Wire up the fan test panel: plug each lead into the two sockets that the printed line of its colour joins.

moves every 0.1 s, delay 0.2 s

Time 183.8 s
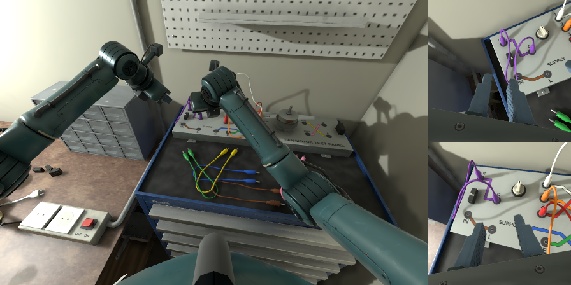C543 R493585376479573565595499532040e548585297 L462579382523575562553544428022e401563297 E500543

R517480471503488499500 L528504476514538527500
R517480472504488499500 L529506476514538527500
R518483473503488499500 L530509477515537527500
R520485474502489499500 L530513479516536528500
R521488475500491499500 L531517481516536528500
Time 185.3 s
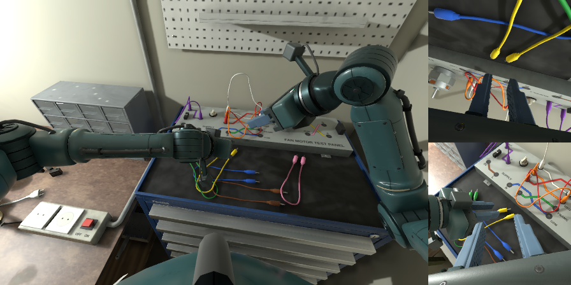C543 R524566338454572551568492573040e591584286 L508603351540564565413505549022e412557304 E500543

hold
L500500500500500500500
hold
hold
hold
hold
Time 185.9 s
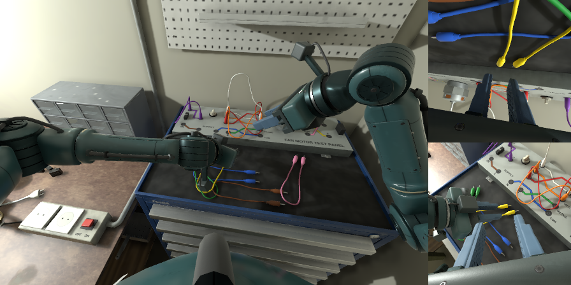C543 R525566337453572551567492574040e593584285 L509604351541564565415501553022e413556305 E500543

L502503503
L504506507
L508511512500502500500
L511515515500503500500
L510517516
L509516514500502500500
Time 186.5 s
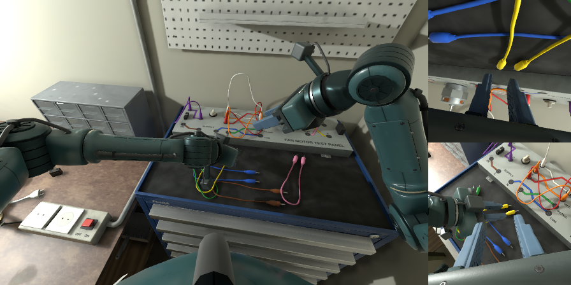C543 R525566337453572551567492574040e593584285 L512609355542564564416501554022e416558305 E500543

L507514509
L504511505
L502507503
L501504502
hold
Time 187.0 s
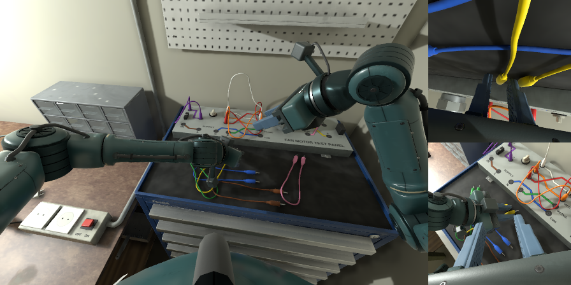C543 R525566337453572551567492574040e593584285 L515615360543564563417501556022e421561306 E500543

L500501500
L500501500500500500478
hold
hold
hold
hold
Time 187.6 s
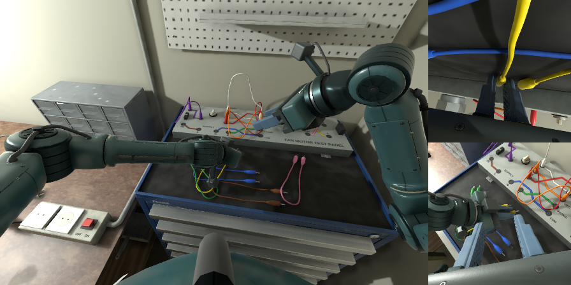C543 R525566337453572551567492574040e593584285 L515615360543564564417501556011e421561306 E500543

hold
L500497500
L499492500
L498481500499499498500
R499500500 L497473499498496496500
R498501501500501500500 L494466500495491491500
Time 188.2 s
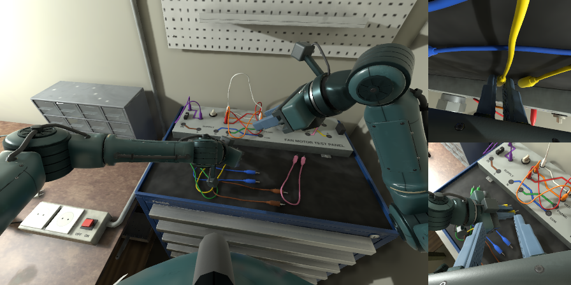C543 R525566337453572551567492574040e593584285 L514612360544564563417502555010e420559306 E500543

R498501501 L491463502492486486500
R497501501499501500500 L488459504489482481500
R496501500 L487458504487480478500
R496501501499501500500 L487457504487479476500
R496502501 L487458504487479476500
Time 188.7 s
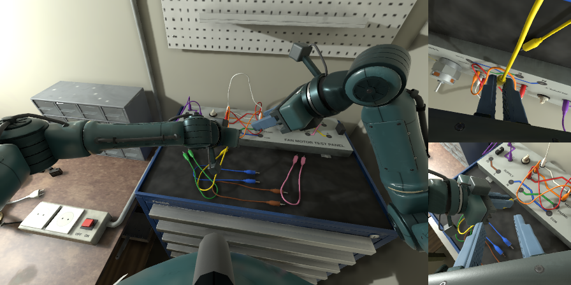C543 R524567337453573551568492573040e592584286 L510594361544562565410528534010e413555305 E500543

R496502501499501500500 L487458505486479476500
R496502500 L487457505486479476500
R496501501499501500500 L487457505487479476500
R495502501 L487457504486479475500
R493503501499502500500 L487457504485479474500
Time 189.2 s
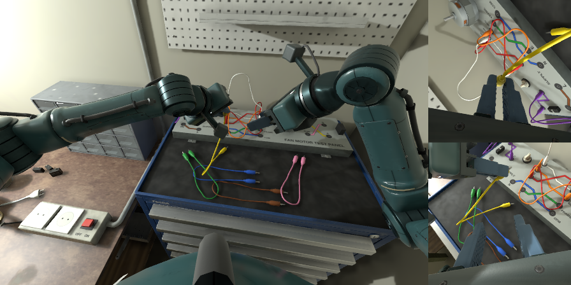C543 R521568338454573550569494572040e590584287 L503569363545559567431571484010e408554303 E500543

R491504501498502501500 L487457503485479474500
R489504502498502501500 L488457503485478473500
R487504502498503500500 L489457503484478472500
R486505502498503500500 L490456502483479472500
R487505503498503500500 L489456502483479472500
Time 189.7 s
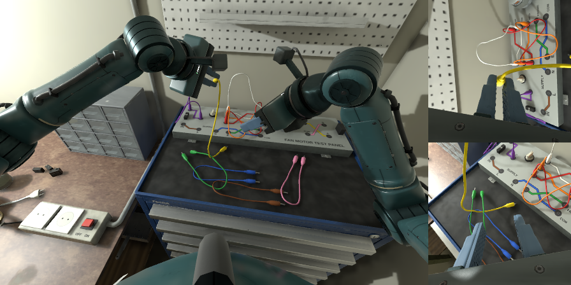C543 R517569338455574550571496570040e586585289 L497549364546556569478583448010e408552304 E500543

R487505503497503501500 L489456502483479472500
R487505502 L489457502483479472500
R487505502498502500500 L490459502484480473500
R489504502498503500500 L491463502486482475500
R491503501 L493472501489487481500
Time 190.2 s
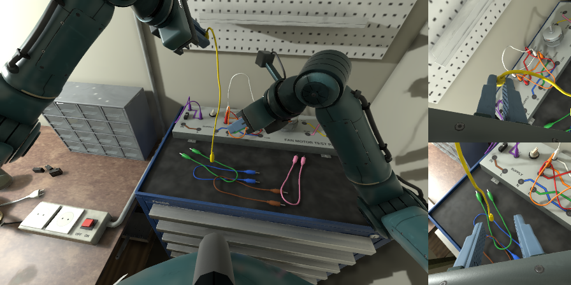C543 R510572339458576549575499567040e580585292 L491526365548553570540557428010e413546306 E500543

R495502501499501500500 L495481501493492487500
L498491500496496494500
R499500500 L499497500499498498500
hold
hold
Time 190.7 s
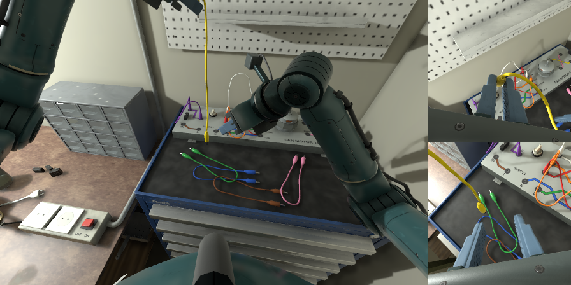C543 R506573340459577548576500565040e577585293 L488514366549552570564533431010e415542307 E500543

hold
hold
hold
hold
hold
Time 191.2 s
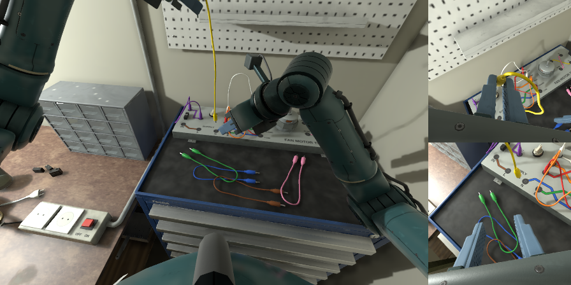C543 R506573340459577548576500565040e577585293 L488515366549551571564533431010e415543307 E500543

hold
hold
hold
hold
hold
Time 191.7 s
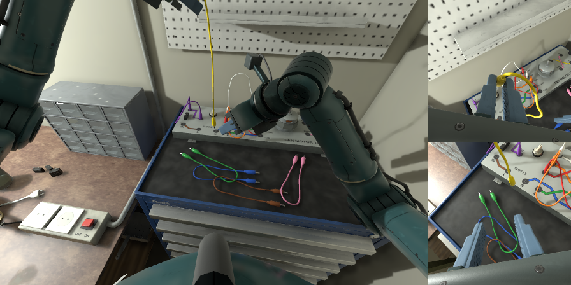C543 R506573340459577548576500565040e577585293 L488515366549551571564533431010e415543307 E500543

hold
hold
hold
hold
hold
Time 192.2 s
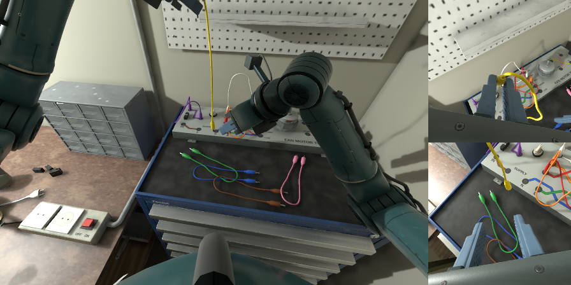C543 R506573340459577548576500565040e577585293 L488515366549551571564533431010e415543307 E500543

hold
hold
hold
hold
hold
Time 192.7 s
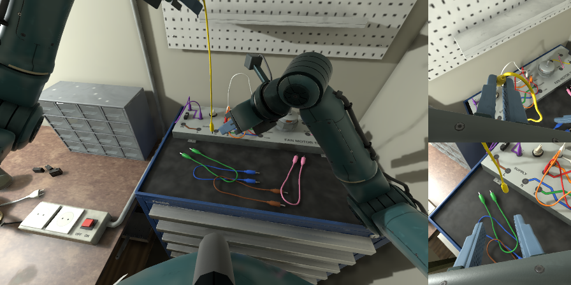C543 R506573340459577548576500565040e577585293 L488515366549551571564533431010e415543307 E500543

hold
hold
hold
hold
hold
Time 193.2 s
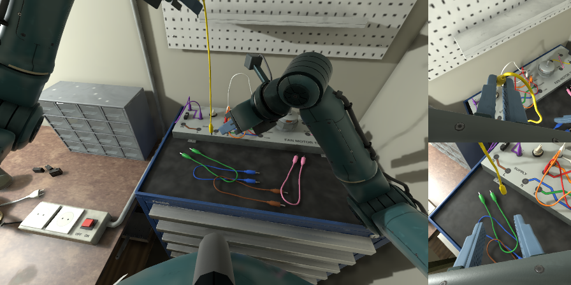C543 R506573340459577548576500565040e577585293 L488515366549551571564533431010e415543307 E500543

hold
hold
hold
hold
hold
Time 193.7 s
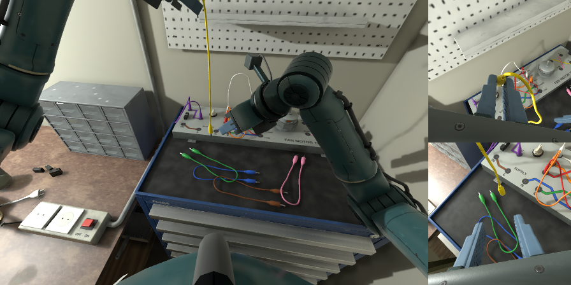C543 R506573340459577548576500565040e577585293 L488515366549551571564533431010e415543307 E500543

hold
hold
hold
hold
R497505504500501500500
R494510509
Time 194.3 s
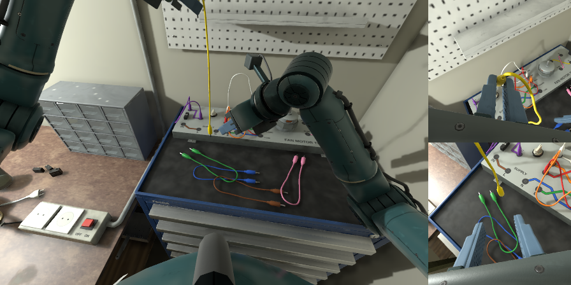C543 R506573340459577548576500565040e577585293 L488515366549551571564533431010e415543307 E500543

R489518517501501499500
R486523522501502498500
R484524523501502498500
R485521521501501498500
R487517518501501499500
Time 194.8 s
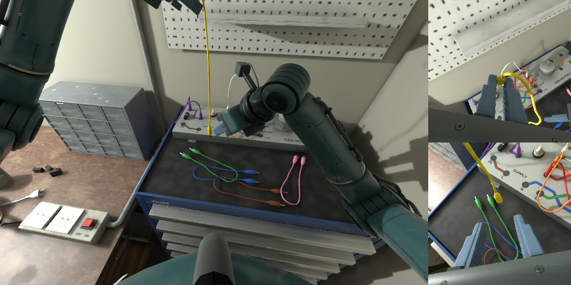C543 R500582349462578550578498563040e573587293 L488515366549551571564533431010e415543307 E500543

R489513514
R491511512
R492509510
R494507507
R496504505
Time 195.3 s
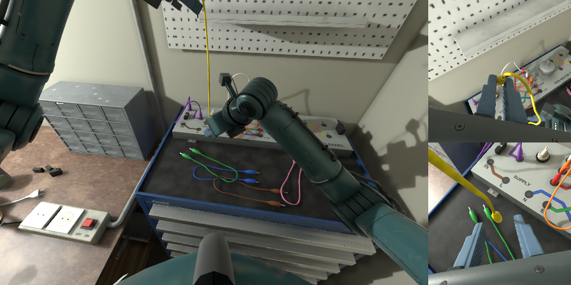C543 R495589356463578551578497562040e569587294 L488515366549551571564534431010e415543307 E500543

R498502503
hold
hold
R500500500500500500460
hold
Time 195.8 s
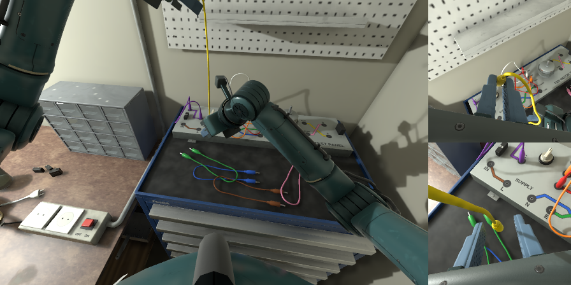C543 R494591358463578551578497562040e568587294 L488515366549551571564533431010e415543307 E500543

hold
hold
hold
hold
hold
